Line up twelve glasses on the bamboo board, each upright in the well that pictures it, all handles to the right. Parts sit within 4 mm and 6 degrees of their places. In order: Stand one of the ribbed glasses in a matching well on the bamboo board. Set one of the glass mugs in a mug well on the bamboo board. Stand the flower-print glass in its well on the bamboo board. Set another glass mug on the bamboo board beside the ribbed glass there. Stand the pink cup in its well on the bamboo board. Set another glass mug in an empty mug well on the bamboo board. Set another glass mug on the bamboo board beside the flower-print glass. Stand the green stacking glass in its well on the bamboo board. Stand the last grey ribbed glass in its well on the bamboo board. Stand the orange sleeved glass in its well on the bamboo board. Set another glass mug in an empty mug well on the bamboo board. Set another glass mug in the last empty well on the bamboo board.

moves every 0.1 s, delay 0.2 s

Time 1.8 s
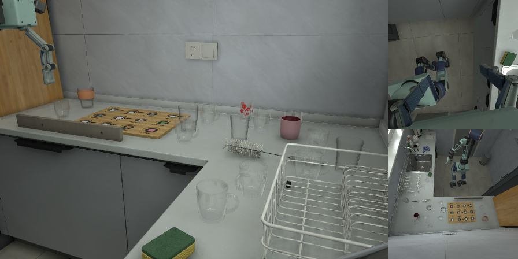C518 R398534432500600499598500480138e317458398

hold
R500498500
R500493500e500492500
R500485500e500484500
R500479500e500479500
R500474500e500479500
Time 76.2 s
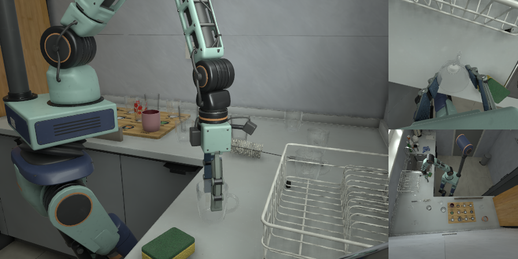C518 R507598418500600500514500401073e478452451

hold
hold
R500500499
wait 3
R501487500
R501475503
R504469518
R508471534
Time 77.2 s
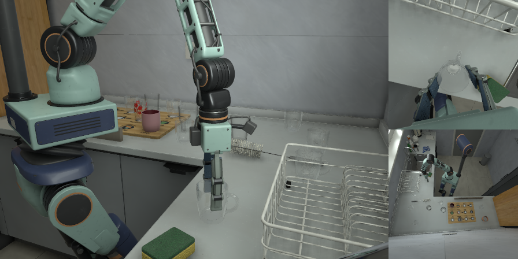C518 R508594417500600500514500401073e475449453

R510478547
R510487554
R510492555
R510492555e493496532
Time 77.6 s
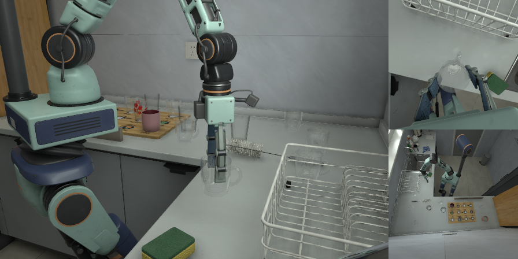C518 R511584433500600499514499401073e469442467

R508492556
R507493556
R505493555
R504492555
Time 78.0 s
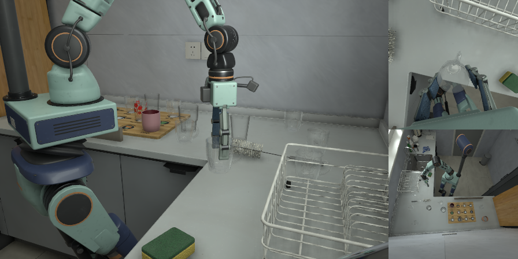C518 R515580457500600499514499401073e465441481

R503491556
R502491556
R500491557
R498491556
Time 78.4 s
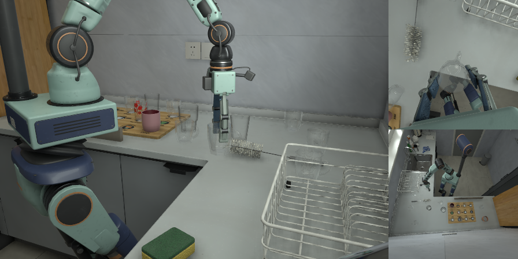C518 R517577484500600499514499401073e460440492

R496491556
R494491556
R492491555
R491491555501499501500
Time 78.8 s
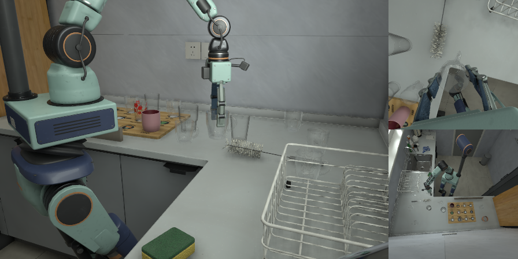C518 R516573508500600499514499401073e454441501

R489491554
R486491554501500500500e485504519
R484490554e483504519
R482490553
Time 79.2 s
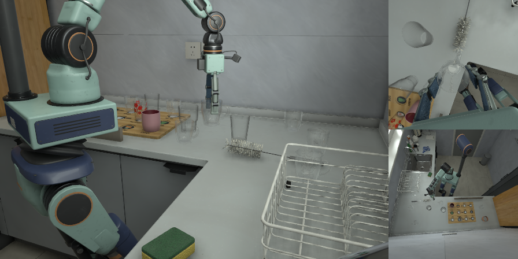C518 R512570529499600499515499401073e448442509

R480491551
R477491550
R474494550
R472497548
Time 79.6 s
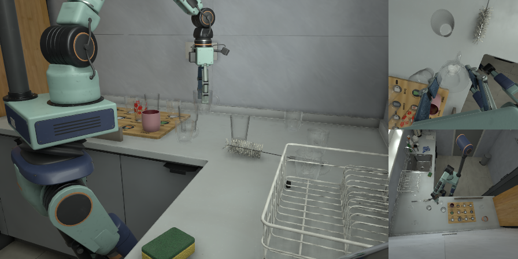C518 R503565554500600499515499401073e442444517

R470499547
R468499546
R465499544
R463499543
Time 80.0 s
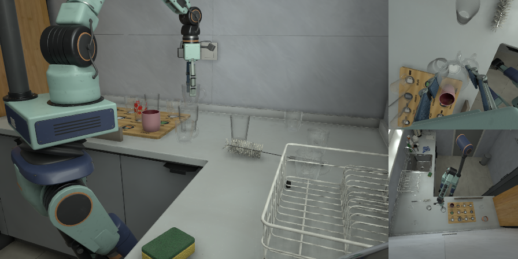C518 R492565573500600499514499401073e436448524

R461499540e481510515
R460499539e480510515
R458499537e481510513
R456499535e481510512
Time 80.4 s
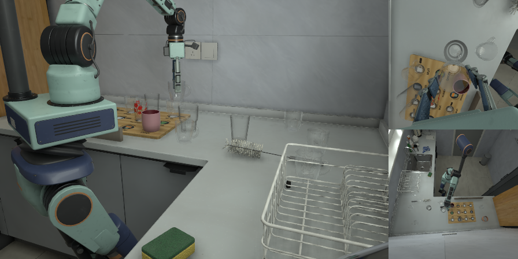C518 R476565591500600499515499401073e428453531

R454499533e480510511
R454499532501500501500e480511511
R452499530
R452499527
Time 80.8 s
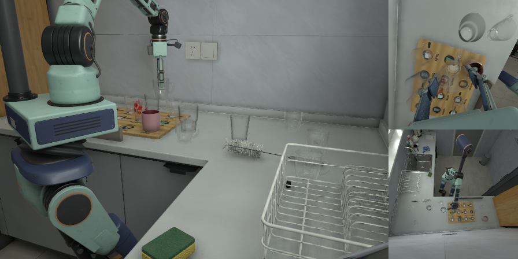C518 R454564608500600500514500401073e419458537

R450499525
R449499525
R449500524
R449502522
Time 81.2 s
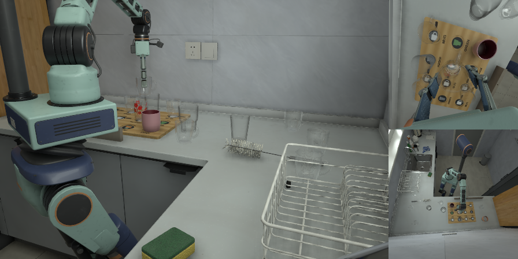C518 R433564620500600500514500401073e410463541

R449508520
R452515517
R466529512
R482540506
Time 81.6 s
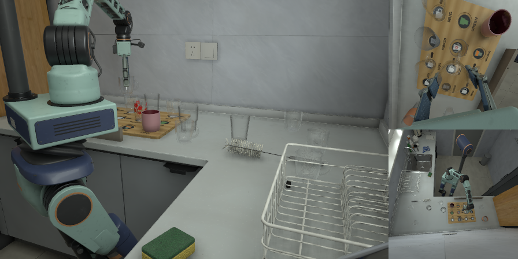C518 R414567628500600500515500401073e402472545

R495537503
R500525501
R501512499
hold
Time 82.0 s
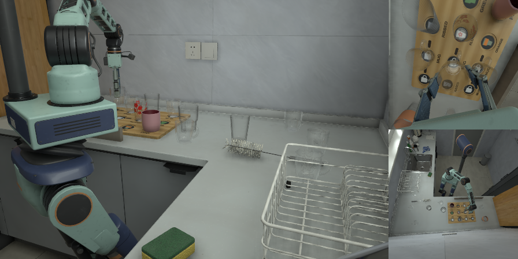C518 R407583631500600500515500401073e400480549

hold
hold
R501507500
R502516499
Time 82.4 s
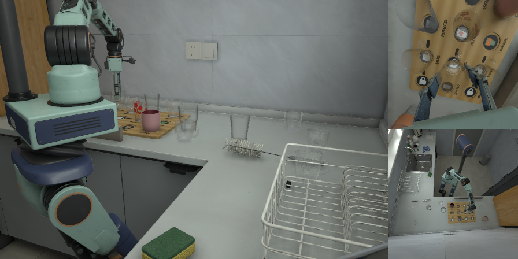C518 R407584630500600500515500401073e400480549

R502522499
R501521500
R500517500
R500511500
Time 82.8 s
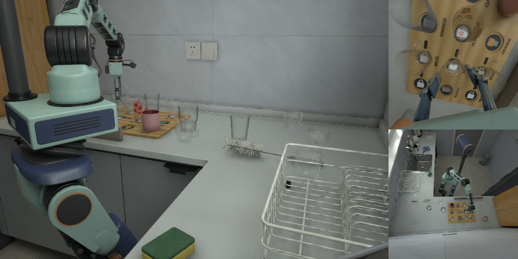C518 R407591630500600500515500401073e400485551

R500506499
R500504500500500500518
hold
hold
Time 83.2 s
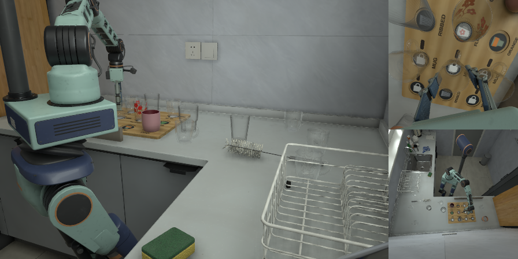C518 R407595630500600500515500401073e400486551

hold
hold
hold
hold
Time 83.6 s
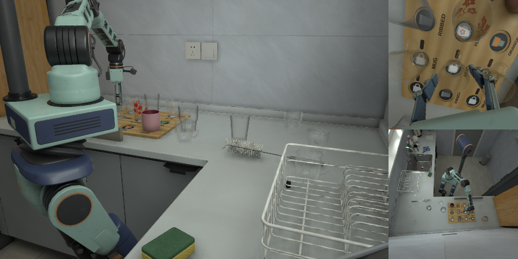C518 R407596630500600500515500401091e400487551

hold
R500488500
R500475499
R503461498500499500500
R509455495500497500500e501473489
R524463488499493500500
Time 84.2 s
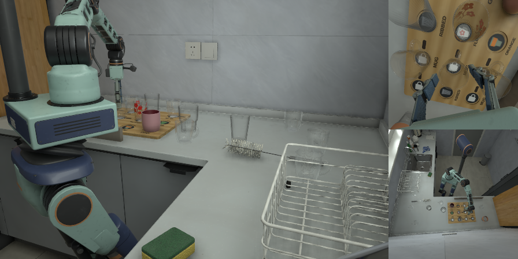C518 R407589630500600500515500401091e400481549

R537475480499489500500
R547486475500487500500
R549490474500486500500
R548493474499486500500
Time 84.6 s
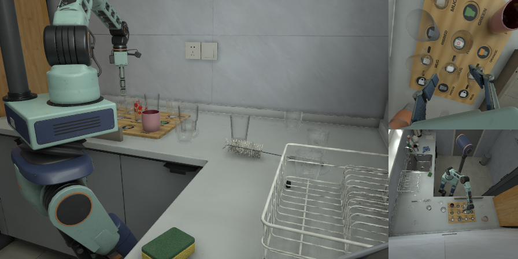C518 R422574622500600501529501404091e406467543

R549493475499486499500
R549493474500486499500
R548493474500486500500
R549493474499486500500
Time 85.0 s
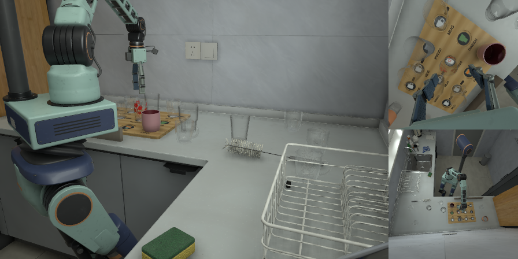C518 R440571612500600500547500412091e417459537

R549493475499487499521
R548495474500486499500
R549497474500486500500
R549502474500486500500e524498492
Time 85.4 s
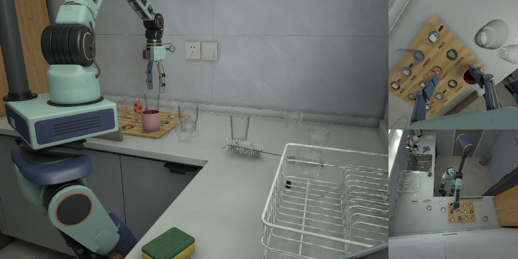C518 R461568601500600500564500423096e429453532

R548508474499486500500
R546512476499487499500
R542514479500488499500
R530516484500492500500
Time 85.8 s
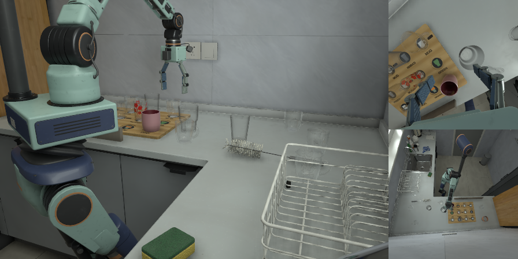C518 R482570589499600500579500438112e440454529

R517516490500496500500
R507510497500498499500
hold
hold
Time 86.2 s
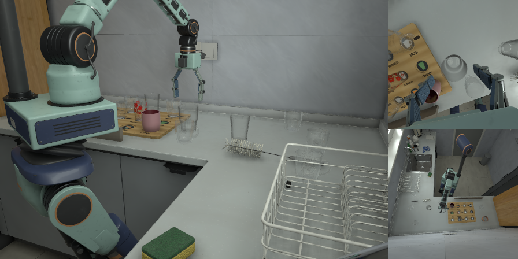C518 R493577583500600500585500447112e446456528

R498508500
R497518500
R498525500
R500526500
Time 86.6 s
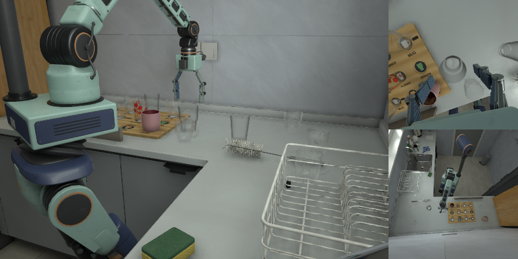C518 R493579583500600500585500447112e446458530

R500522500
R499515500501500500460
R499507500500500500460
R500502500500500500460
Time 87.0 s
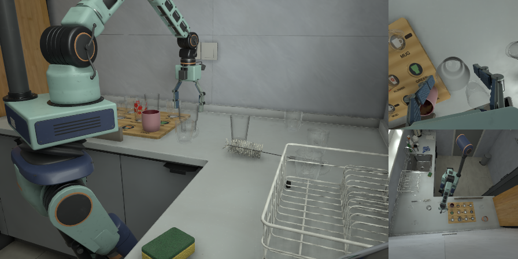C518 R493589583500600500585500447112e449462533

R500500500500500500463
hold
R500500500
hold
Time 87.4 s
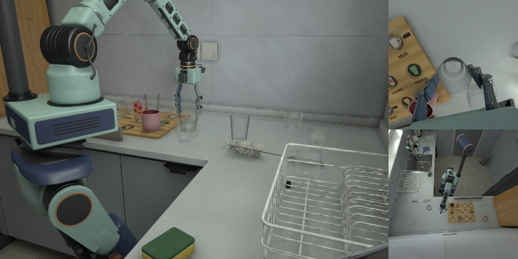C518 R492590583500600500585500447085e449463533

hold
R500488500
R500475500
R499459501
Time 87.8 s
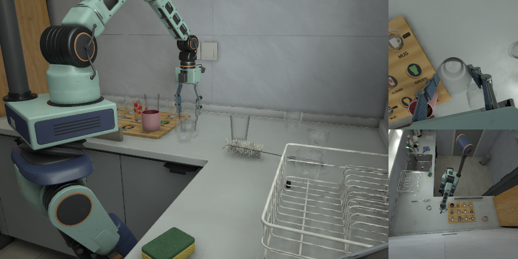C518 R492589583500600500585500447085e448462532

R496451503500499500500
R488452510500498500500
R479460517500496500500
R468474527500494500500
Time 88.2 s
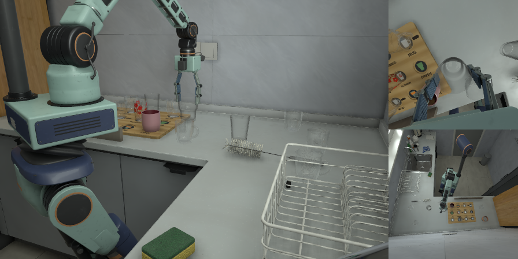C518 R490570585500600500586500449085e444453527

R461487532500494500500
R457499535500493500500
R458507534500493500500e482512518
R465518529500494500500e486516520
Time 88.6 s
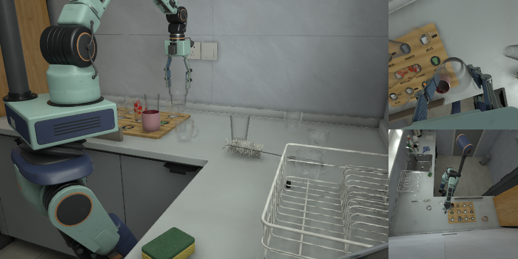C518 R477563596500600500589500455085e436453529

R473526523501496501500e491518518
R486527512501498501500e497515513
R495522503e501510507
R500511500
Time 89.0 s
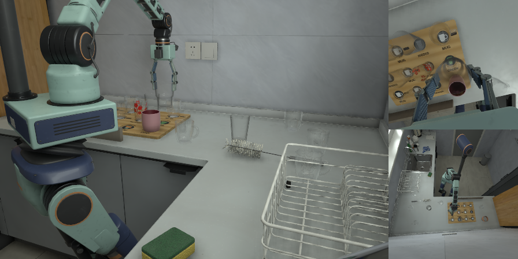C518 R463572608500600500593500462085e432461537

R501503499
hold
hold
R500507500
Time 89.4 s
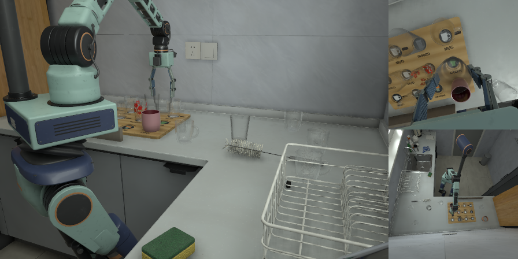C518 R463576608500600500593500463085e432462538

R499516500
R499522500
R499522500
R500518500
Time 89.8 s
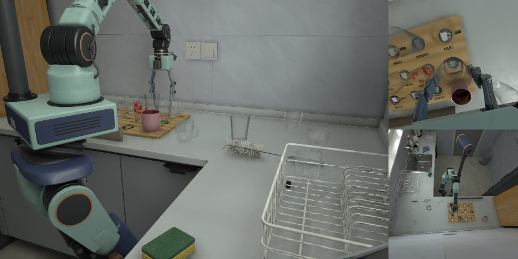C518 R463582608500600500593500463085e433465540

R500512500
R500507500
R500504500500500500518
hold
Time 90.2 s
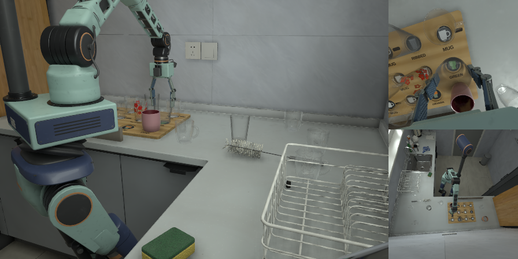C518 R463588608500600500593500463085e434468542

hold
hold
hold
hold
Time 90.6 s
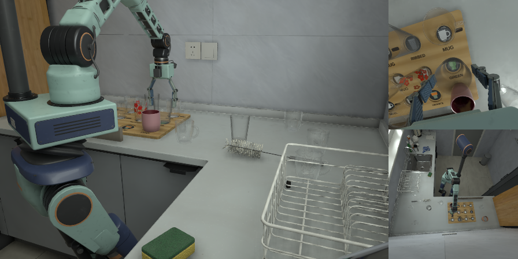C518 R463589608500600500593500463103e434468542

R500488500
R500474499
R504461496
R511457492
R525465483
